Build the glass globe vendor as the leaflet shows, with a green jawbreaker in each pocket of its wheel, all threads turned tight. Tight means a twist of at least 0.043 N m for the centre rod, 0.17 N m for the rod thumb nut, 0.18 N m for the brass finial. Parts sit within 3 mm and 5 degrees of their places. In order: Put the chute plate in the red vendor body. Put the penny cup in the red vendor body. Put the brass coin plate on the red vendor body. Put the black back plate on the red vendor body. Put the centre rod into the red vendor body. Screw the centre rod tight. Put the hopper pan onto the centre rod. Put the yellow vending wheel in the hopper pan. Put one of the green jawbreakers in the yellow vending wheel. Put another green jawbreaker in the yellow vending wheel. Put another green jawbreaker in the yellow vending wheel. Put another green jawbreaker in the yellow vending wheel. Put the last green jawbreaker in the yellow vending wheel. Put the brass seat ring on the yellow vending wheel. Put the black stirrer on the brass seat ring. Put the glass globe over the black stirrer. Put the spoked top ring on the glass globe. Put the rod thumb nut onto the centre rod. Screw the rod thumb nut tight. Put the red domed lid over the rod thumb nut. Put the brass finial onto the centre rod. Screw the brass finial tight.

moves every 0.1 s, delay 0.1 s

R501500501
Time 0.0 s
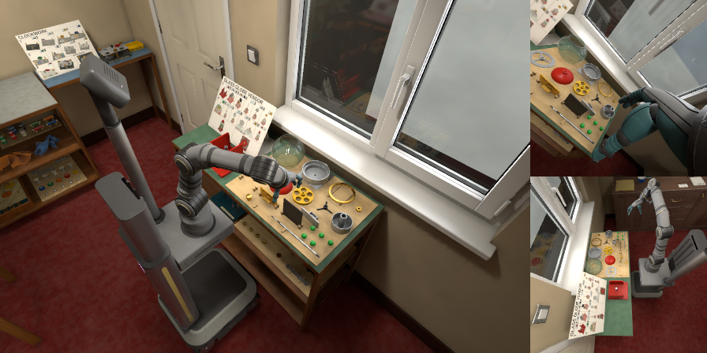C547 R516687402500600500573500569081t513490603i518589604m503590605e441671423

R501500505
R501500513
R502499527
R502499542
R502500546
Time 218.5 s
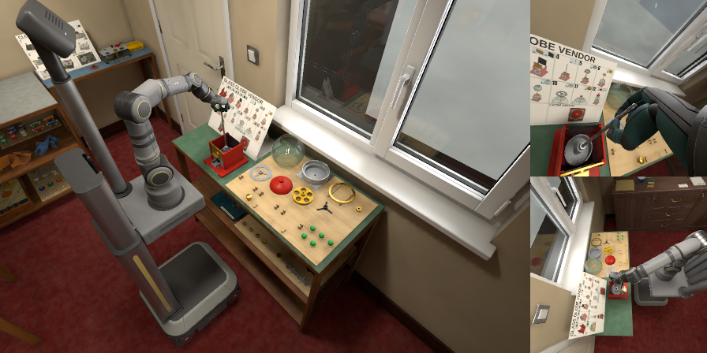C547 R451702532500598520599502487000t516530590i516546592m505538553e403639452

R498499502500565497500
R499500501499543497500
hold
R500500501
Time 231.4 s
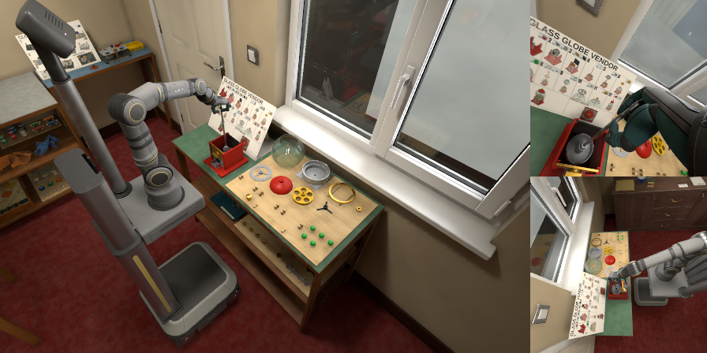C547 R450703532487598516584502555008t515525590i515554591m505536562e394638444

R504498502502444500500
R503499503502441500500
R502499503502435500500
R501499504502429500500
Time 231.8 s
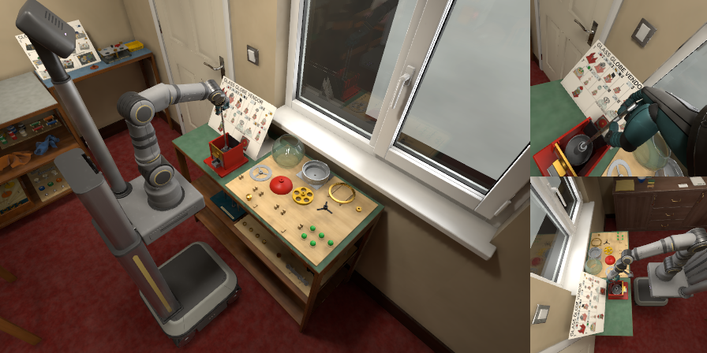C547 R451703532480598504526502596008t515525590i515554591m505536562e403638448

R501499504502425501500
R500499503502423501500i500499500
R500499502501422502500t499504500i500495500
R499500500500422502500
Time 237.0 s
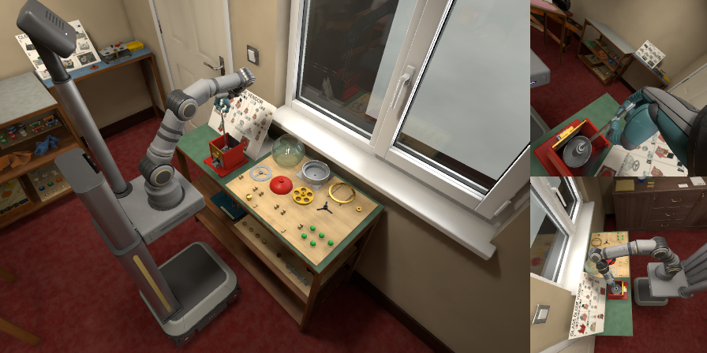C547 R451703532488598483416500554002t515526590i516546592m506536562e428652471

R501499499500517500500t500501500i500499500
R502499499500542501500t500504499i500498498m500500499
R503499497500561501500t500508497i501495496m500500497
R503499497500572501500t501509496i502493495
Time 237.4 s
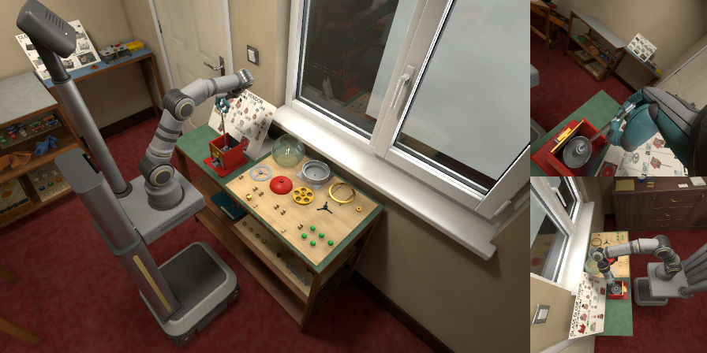C547 R451703533483598487438500578000t515528590i516544591m506536561e423647465

R502499497500576500500m500500497
R502499496500578500500t502508497i501491496m500500497
R501499496501575500500t502508497
R500499496501571500500i499491495m500500497
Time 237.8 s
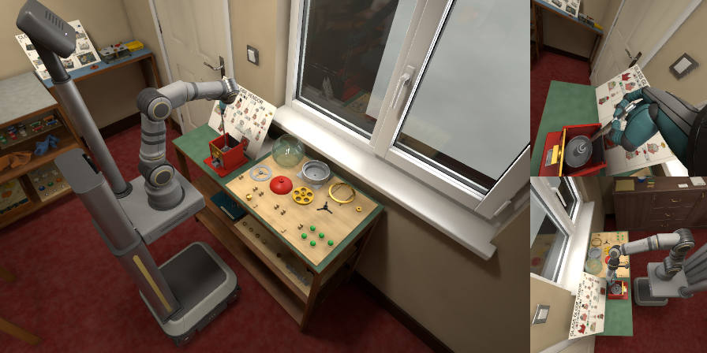C547 R451703532479598504526501597000t514529590i516544592m506537557e407639451

R500499497502566499500
R499499497502561499500
R498499498502556499500m500500498
R498500499501555499500
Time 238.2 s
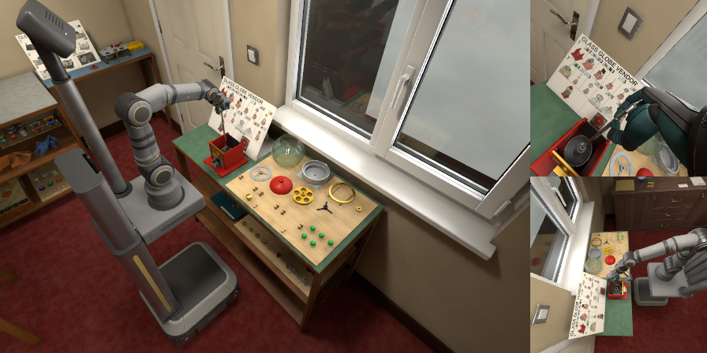C547 R451703532486598517580501560000t514530590i517545592m506537554e396638444

R497500500500556499500
R497500500500559499500m500501499
R497500500500565498500
R498500501500571497500
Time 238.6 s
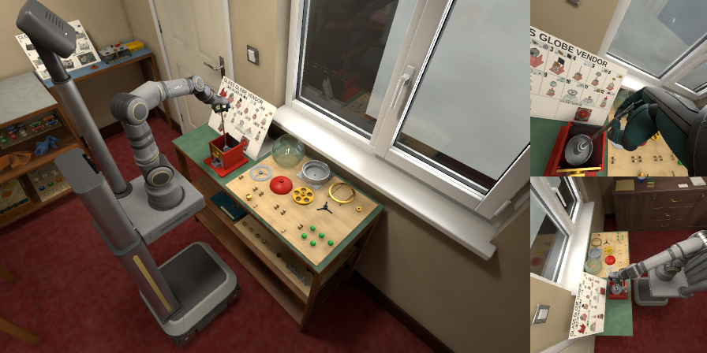C547 R451703532496598520600503508000t514530590i517545592m506537553e396638448

R498499502500575497500e565513547
R498499502500575497500
R499499502500557497500
R499500502
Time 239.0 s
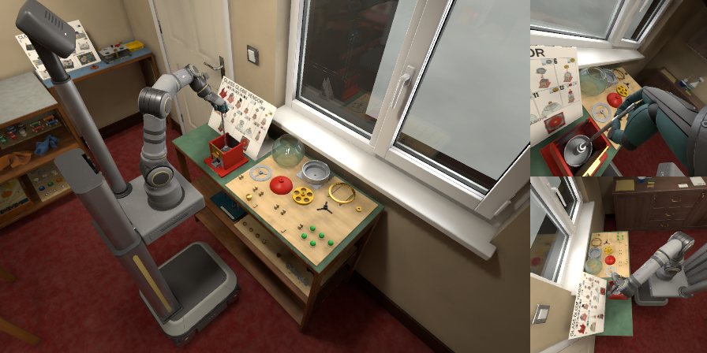C547 R451703532514598516574501433000t513530590i517545592m506538553e414643462

hold
hold
Rt504507497i501490493
R500500501500501500500
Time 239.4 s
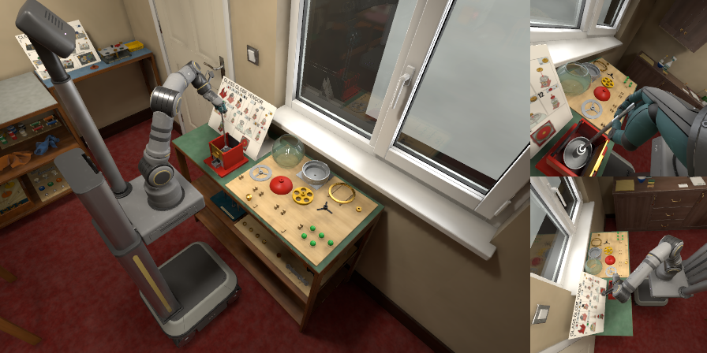C547 R451703531516598514569500427000t513530590i517545592m506538553e417645465

hold
hold
Rt503506497i500491494
Rt501502499i500497498
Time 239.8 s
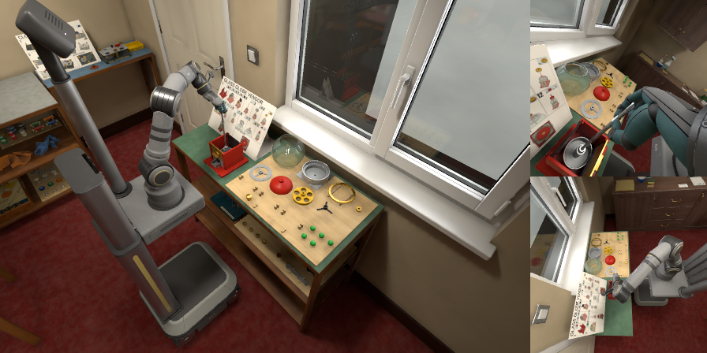C547 R451703531516598514568500427000t514530590i518545592m506538553e417645465

Rt499500500i499500500
Rt500498500i498502500
Rt500498500i499502500
Rt501497500i500502500
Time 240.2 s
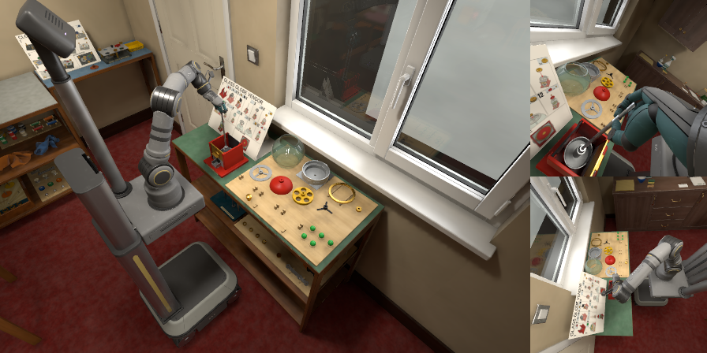C547 R451703532516598515568500427001t513528590i517547592m506538553e417645465

Rt500495500i500506499m500500501
Ri499508499m500499504
Rt501499501i498506500m500500505
Ri498502500m500500505
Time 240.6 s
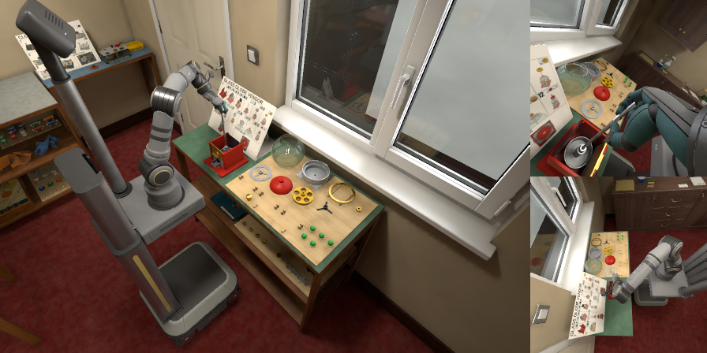C547 R451703532516598514568500427009t514524590i516554592m506537556e417645465

R501500500500498500500m499500505
R502499500500482500500
R502499499500463500500m500500503
R502499499500448500500
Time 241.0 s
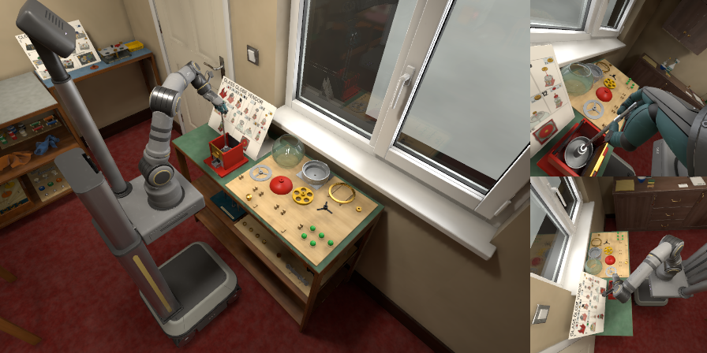C547 R451703532513598517579500438008t515525591i515554592m505537561e414643462

R502499498500441500500m500500501
R501500499500438500500
R502500499500437500500
R503498500501437499500
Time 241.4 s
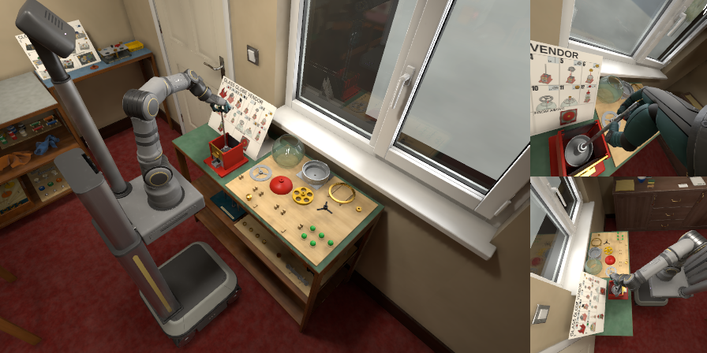C547 R450704532497598519600502508008t515525591i515554592m505537562e397638449

R504496500502439499500t500501500i500498500
R505495501503454498500t500504500i500495500
R505496501503473498500i500495500
R504498501502488499500i500495500
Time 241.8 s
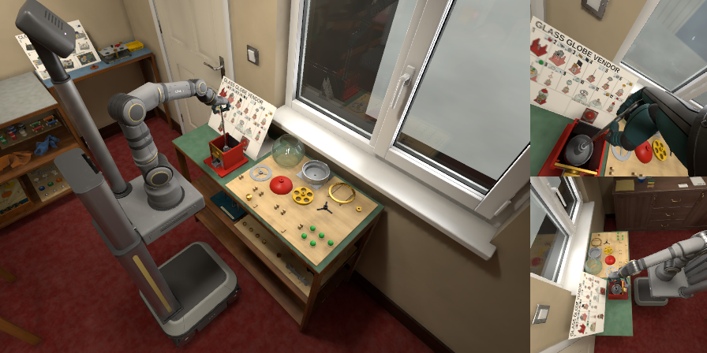C547 R451703532489598518586500552003t515528591i515551592m505537562e393638444

Ri501495500
Rt500502500i501495500
Rt500498500i501495500
Rt500502498i500497498
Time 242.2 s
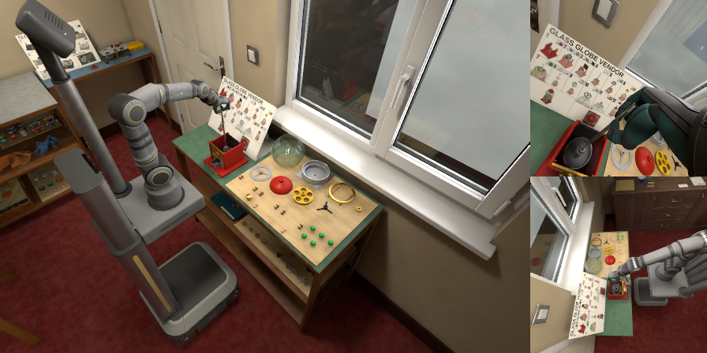C547 R451703532489598518584500555000t515528591i516545592m505537562e394638444

Rt502512493i502490493m500500498
Rt503520487i504484486m500500497
R500499499500501500500t503522485i505481484
R500499499500510500500m500500497
R500500499500523501500t503523485i505479483
R500500499500534501500t504523484m500500497
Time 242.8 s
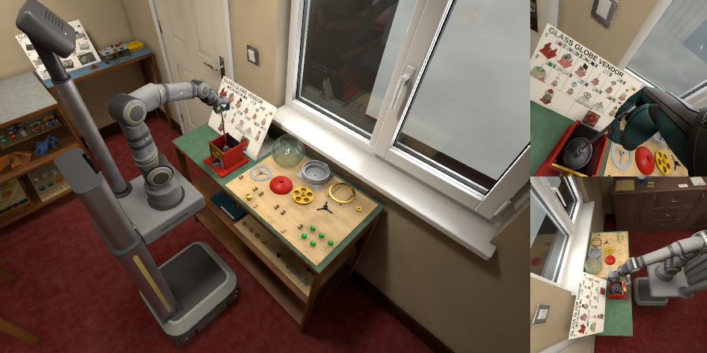C547 R451703532489598519586500551000t514530590i516546592m505537559e393638445

R500500499500540500500i505479482
R500500499500542499500
R500500499500543499500m500500498
R500500499500543499500
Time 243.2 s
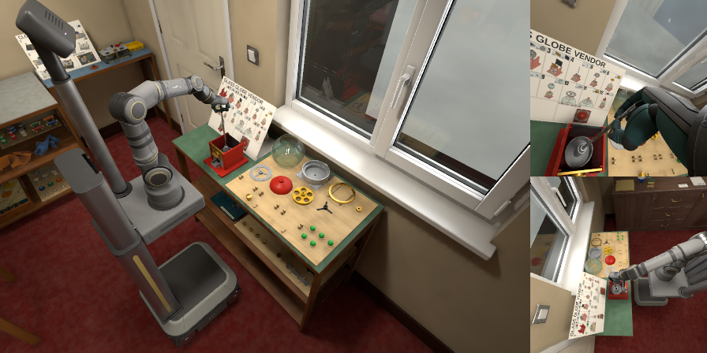C547 R451703532497598521599500512000t513531590i516546592m505537556e395638448

R499500499500543499500
R499500499500543499500m500500498e542507527
R499501498500544499500
R499501498500544499500
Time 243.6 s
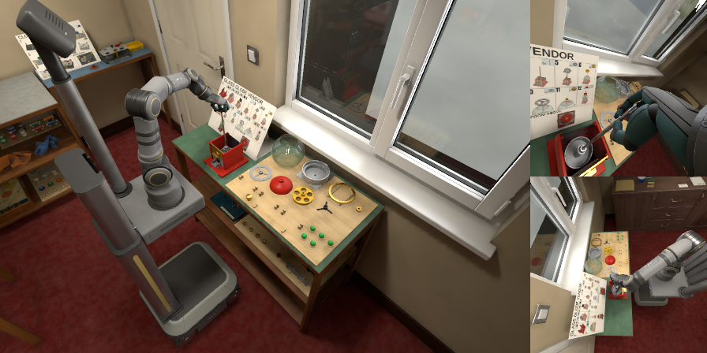C547 R451702532509598520592500460000t510531590i516545592m505537554e408640456

R499501498500543500500
R498501498500533500500
hold
R498500498499509500500
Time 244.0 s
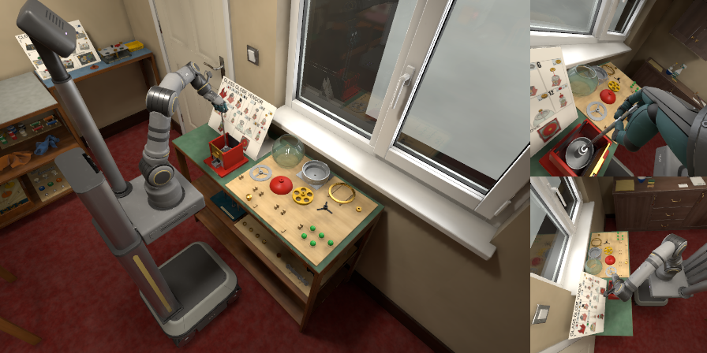C547 R452702532515598516572500430000t508532589i516544592m505537553e416644465

hold
Rt512521486m500501499
hold
Rt510518488i503483485
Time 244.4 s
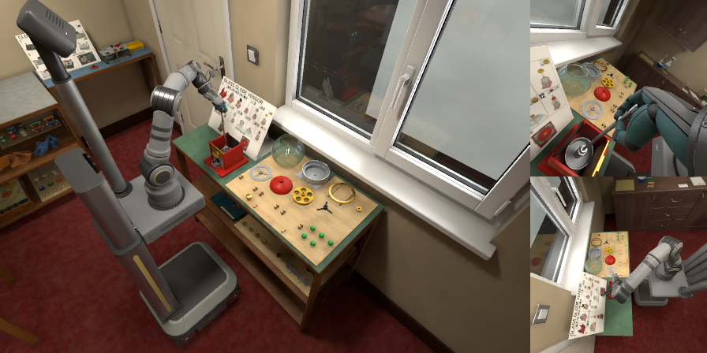C547 R452702532516598514568499427000t508532589i516544592m505538552e417645466

Rt505508496i501492494
Rt500499500i500501500m500499501
hold
R499500498t499498500i499502500
Rt500497500i500503500
Rt500495500i499506500
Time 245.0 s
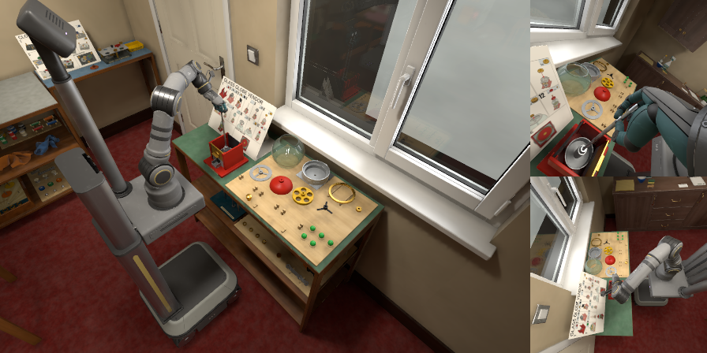C547 R451703532516598514568499427000t508531589i517545592m505537553e417645466

Rt503493501i498510500m500500504
Rt505496501i498510499m500499506
Rt505499501i499504500m500499506
R501500499500499500500t504500501m500500505
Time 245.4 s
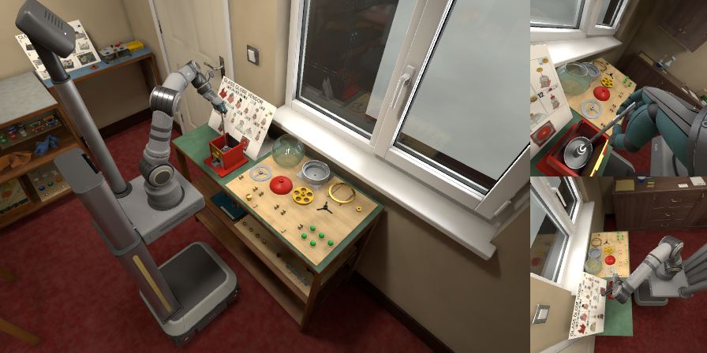C547 R451703532516598514568499427009t511525590i515556591m505536558e417645466

R501500499500484500500i500498500
R502500499500465500500m500501502
R502499499500449500500
R502499499500441500500
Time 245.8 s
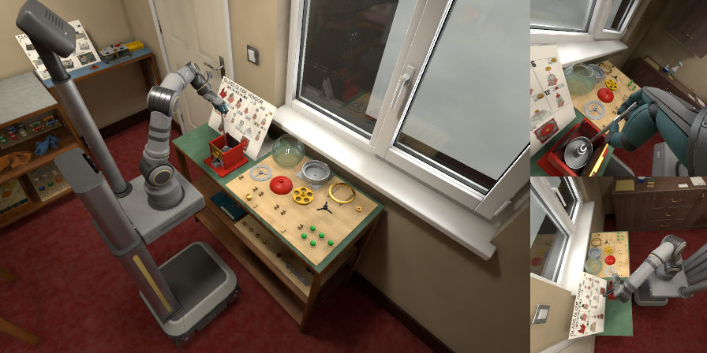C547 R451703532512598517582500443008t514525591i515554592m505536562e411641459

R502499499500438500500
R502500499500437500500
R503499499501437500500
R504497500502439499500i500499500
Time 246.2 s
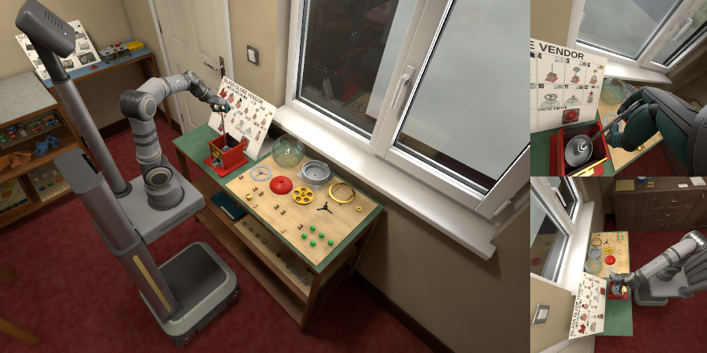C547 R450704532497598520600502507008t514525591i515554592m505537562e395638447

R505495501503452498500t500504500i500495500
R505495501503471498500
Ri500495500
Ri501495500
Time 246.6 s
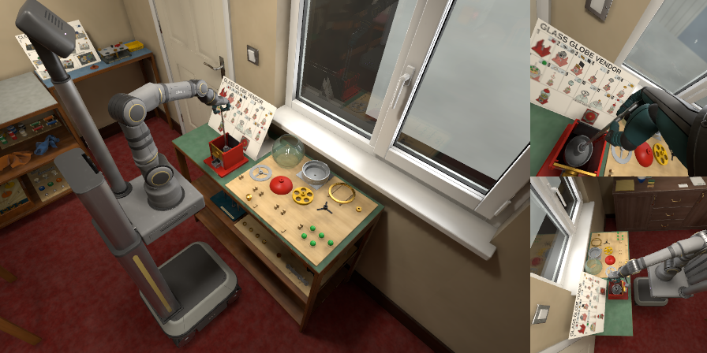C547 R451703532489598518584500554003t514528591i515550592m505537562e394638444

Rt500502500i500495500
Rt500503500i500495500
Rt500500499i500498499
Rt501510494i502491493m500500499
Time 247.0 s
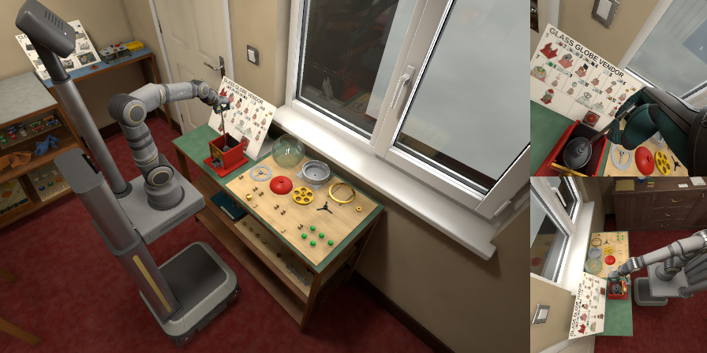C547 R451703532489598518584499555000t514529591i516546592m505537562e394638444

Rt503518488i504484487m500500497
Rt504521485i505480483
R500499500500509500500m500500497
R500500500500521501500t503520487i504481485m500500497
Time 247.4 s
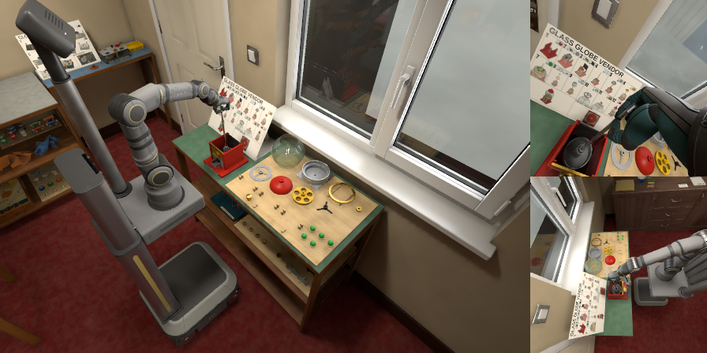C547 R451703532489598518585500553000t514530590i516546592m505537559e394638444

R500500499500533501500t503516490i503484489
R500501499500539500500t503512493i503488492m500500497
R500501499500542499500t504513493i503486491
R500500499500543499500t504515491i503484489m500500498
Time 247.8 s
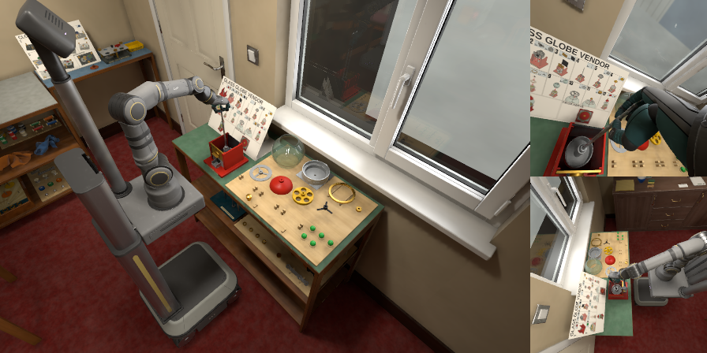C547 R451703532495598521598501518000t512530590i516546592m505537555e394638447

R499500499500543499500t505517489i504482487m500500498
R499501499500543499500t506520487i505481485
R499501499500543499500t507521485i505479482m500501498
R499501499500544499500t508521485e540511531
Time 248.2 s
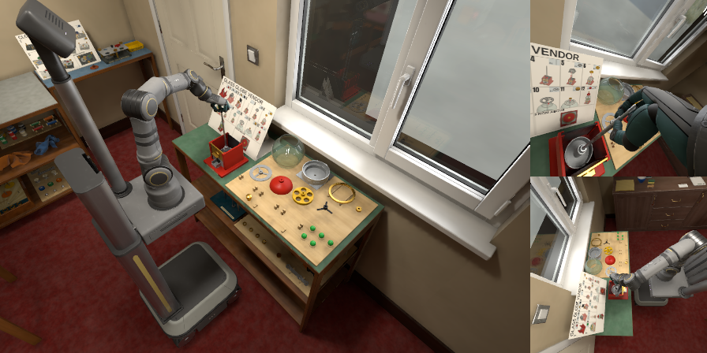C547 R451702532506598521596500472000t510531590i516546592m505537553e404639453

R499501499500543500500
R498501499499543500500
R498501498499534500500
hold
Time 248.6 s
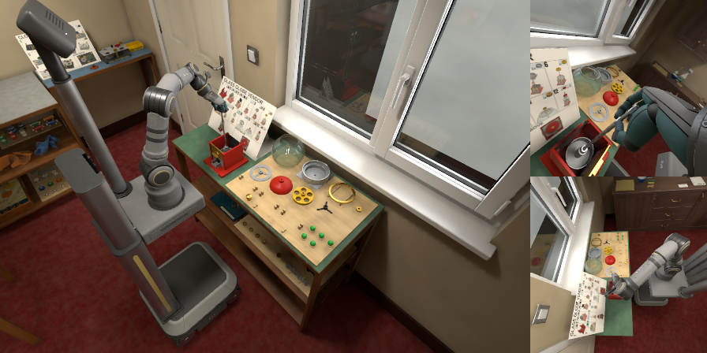C547 R452702532515598516572500431000t508532589i516545592m505538552e415643463

R498501498499510500500
Rt512521486
hold
hold
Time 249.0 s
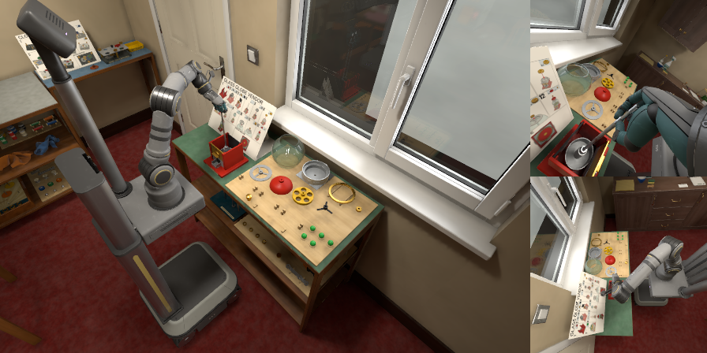C547 R452702532517598515568499427000t507532589i516545592m505538552e416645466

Rt511519487i504482484
Rt506509496i501491494
Rt500499500i500500501
Ri499501500
Rt499498500i498502500
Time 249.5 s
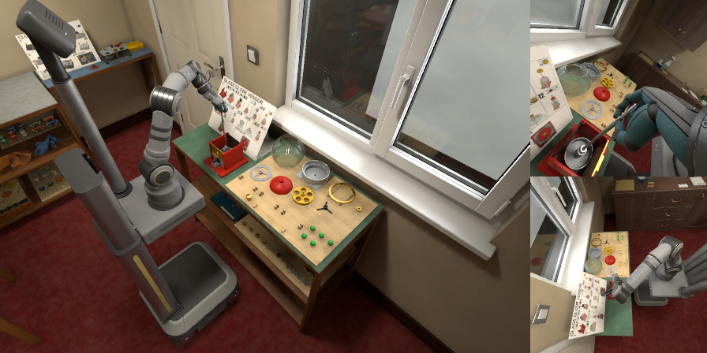C547 R451702532517598514568499427000t507531589i517545592m505538552e416645466

Rt500497500i499503500
Rt500495500i499505500
Rt503492501i498511499m500499504
Rt505495501i498510499m500498506
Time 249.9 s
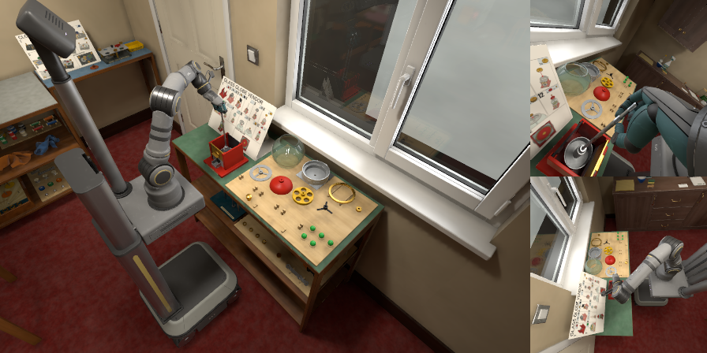C547 R451703532516598514568499427006t508526589i515551592m505537553e416645466

Rt505498501i499505500m500499506
Rt504500500i500500501m500500505
Ri500498500m500500504
Rm500500503
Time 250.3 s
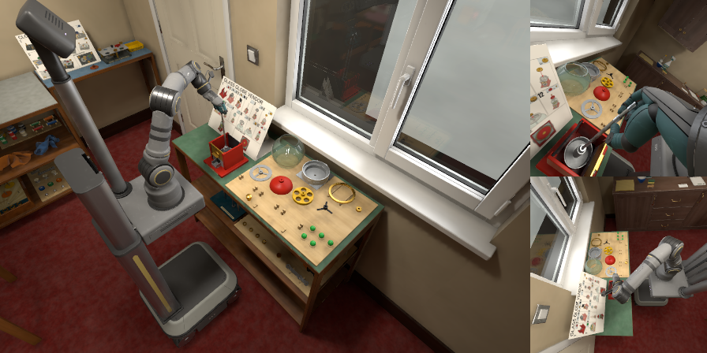C547 R451703532516598514568499427009t513524590i514556592m505536560e416645466

Rt501500501
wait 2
R501495499
R501488499
R501477500
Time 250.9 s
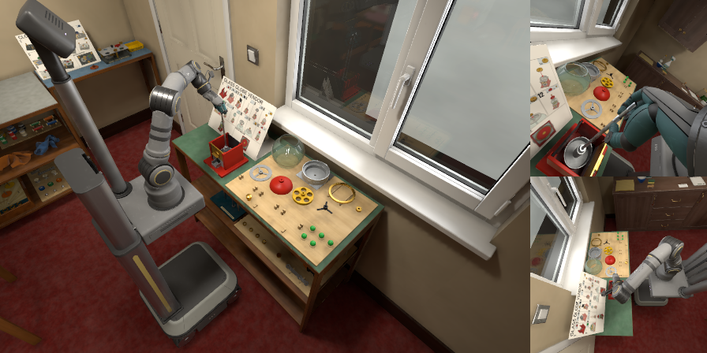C547 R451701532516598514568499427009t514524591i514555592m505536562e416644465

R502467500
R508461499
R516461498
R531468495
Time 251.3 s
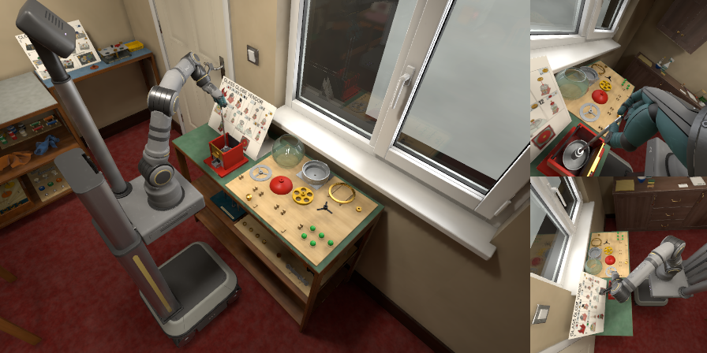C547 R453691532516598514568500427009t514524591i514555592m505536562e415644465

R544478491
R555491483
R558501477
R550507476
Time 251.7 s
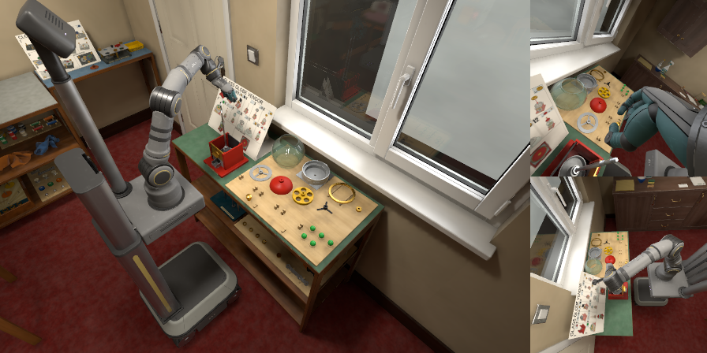C547 R470686527516598514568500427009t514524591i514555592m505536562e418644463

R538508479
R522506486
hold
R505501497
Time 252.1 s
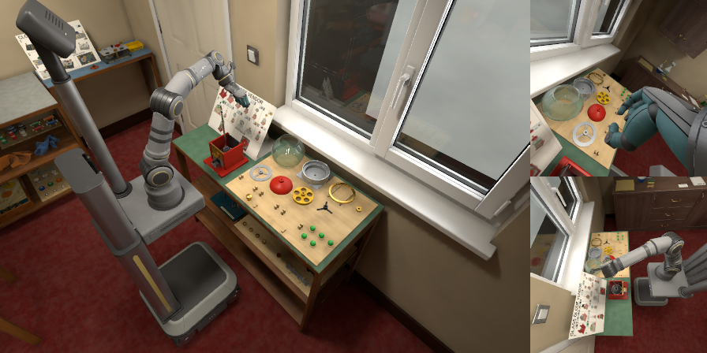C547 R477688523516598514568500427009t514524591i514555592m505536562e419644461

hold
hold
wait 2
Rt501498503i500503505m500500504
Rt500489510i499514512m499504519
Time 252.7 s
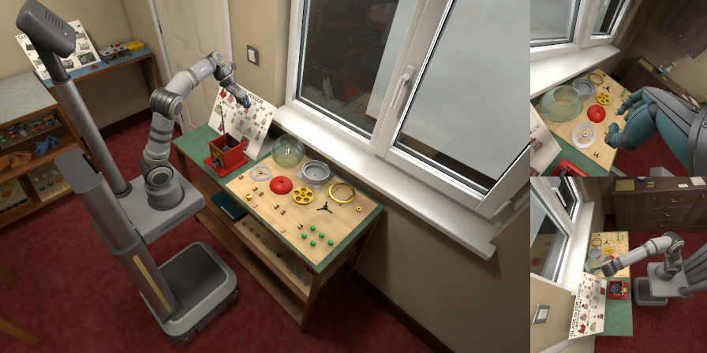C547 R477688522516598514568499427009t514524591i514555592m505536562e419644461

Rt499476514i501526513m498523537
Rt500472509i502526507m498544537
Rt499477502i504519500m499547522
Rt499487498m500533506
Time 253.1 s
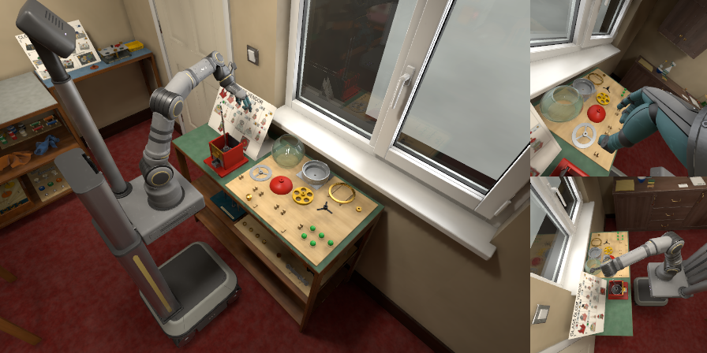C547 R477688522516598514568499427072t514495605i516586605m503574605e419644461

Rm500516500
hold
hold
hold
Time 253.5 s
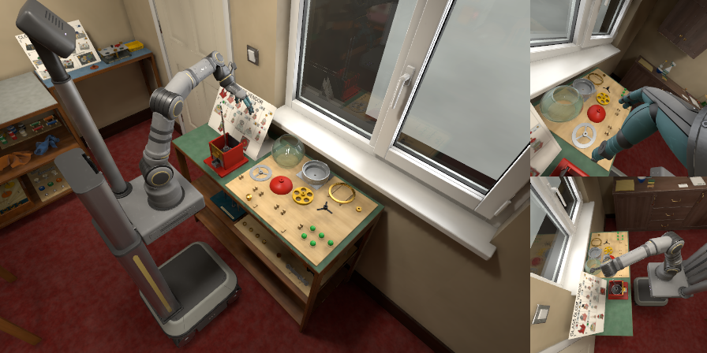C547 R477688522516598514568499427081t513490603i517589604m503590605e419644461

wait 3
R500502499500499501500
R500505500499497504500
R500510500499495508500
R500516500498492513500
R500522500497489517500
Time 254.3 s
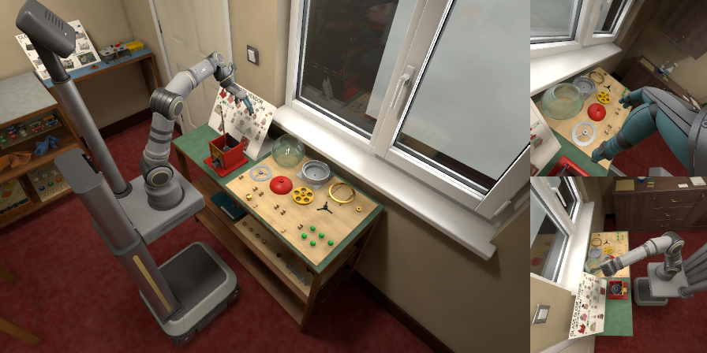C547 R477691522509599514571503430081t513489603i517589604m503590605e420644461

R499526501497485521500
R498530501499481525500
R497532502501478527500e514506501
R497533503504475529500e515507501
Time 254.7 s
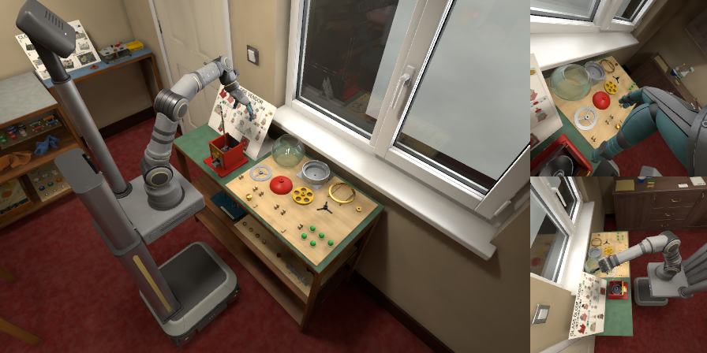C547 R475699523485598511579518442081t513489603i517589604m503590605e424646461

R497532505507472530500e516508502
R498531506511469530500e519510501
R500529507516467529500e520511500
R504526508522466526500e521512499
